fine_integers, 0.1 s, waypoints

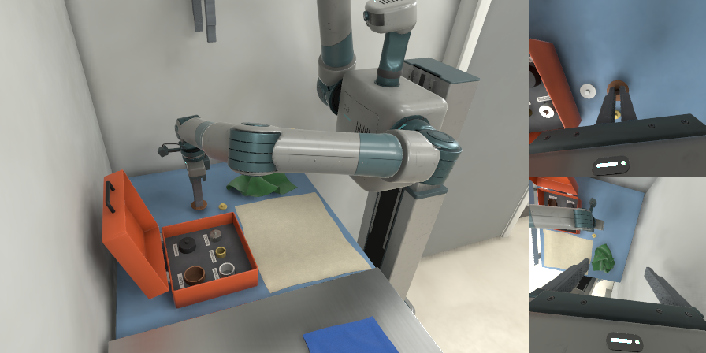R 503 -280 514, 0 0 -100, 9 -100 0, 128. L 591 -116 36, 0 0 -100, 1 -100 0, 11. Base. Camera 673 789 749, -26 -78 -57, -95 31 2
50329,-27950,51351,-31384,-1361,-11,12800,59109,-11563,3552,-31379,-115,-9,1056,0,0,0

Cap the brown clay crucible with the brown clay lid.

50311,-27978,51353,-31393,-1362,-15,12800,59786,-7891,10194,-31399,-103,-286,789,68,-48,-9
